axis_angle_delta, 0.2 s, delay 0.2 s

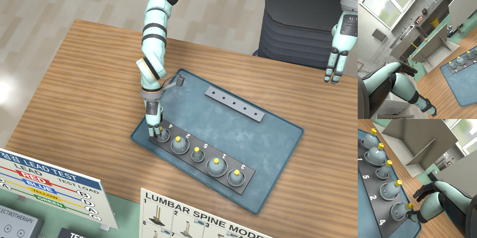R 612 -392 100, 0 0 -100, 100 9 0, 34, tips 12 16 104, 20 63 105, 5 63 105. L 495 24 415, 0 0 -100, -100 0 0, 81, tips 13 10 103, 18 -89 104, 3 -90 105. Camera 991 -110 1103, -37 -21 -90, -26 96 -11

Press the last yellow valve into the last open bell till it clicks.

right position: -3.2 -2.9 5.2; gripper: 4.0; thumb: 0.0 -0.4 0.0; index: 0.0 0.3 0.0; middle: 0.0 0.3 0.0
left position: 0.0 0.0 0.0
